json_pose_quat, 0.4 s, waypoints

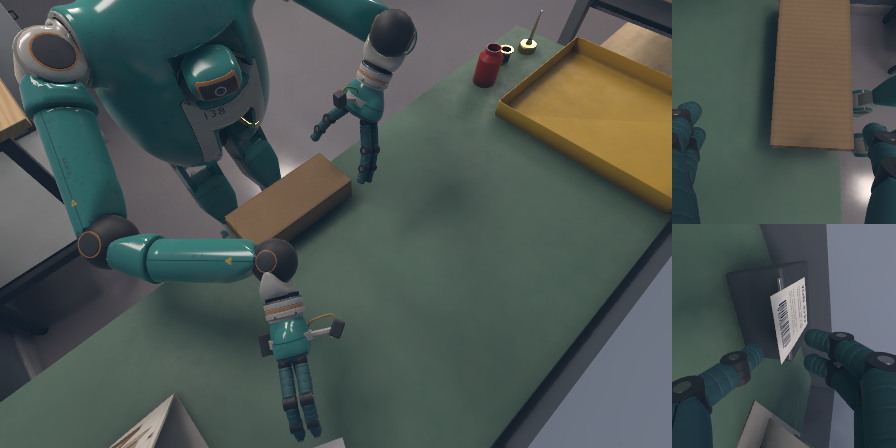R 721 -322 96, 77 -51 -38, 29 -24 92, 33, tips 0 -26 146, 12 25 147, -12 24 147. L 433 52 135, -5 -55 -84, -100 9 0, 126, tips 0 75 145, 12 -74 147, -12 -74 147. Base. Camera 812 -307 716, -40 35 -85, 72 69 -6
{"right": {"position": [0.721, -0.322, 0.096], "rotation": [0.484, 0.739, 0.379, 0.276], "gripper": 0.033, "thumb": [0.000, -0.026, 0.146], "index": [0.012, 0.025, 0.147], "middle": [-0.012, 0.024, 0.147]}, "left": {"position": [0.433, 0.052, 0.135], "rotation": [0.211, 0.645, -0.708, 0.195], "gripper": 0.126, "thumb": [0.000, 0.075, 0.145], "index": [0.012, -0.074, 0.147], "middle": [-0.012, -0.074, 0.147]}, "base": [0.000, 0.000, 0.000]}

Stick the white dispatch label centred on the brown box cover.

{"right": {"position": [0.754, -0.339, 0.077], "rotation": [0.493, 0.726, 0.403, 0.261], "gripper": 0.019, "thumb": [0.000, -0.018, 0.146], "index": [0.012, 0.017, 0.147], "middle": [-0.012, 0.017, 0.147]}, "left": {"position": [0.434, 0.052, 0.135], "thumb": [0.000, 0.076, 0.145], "index": [0.012, -0.074, 0.146]}}
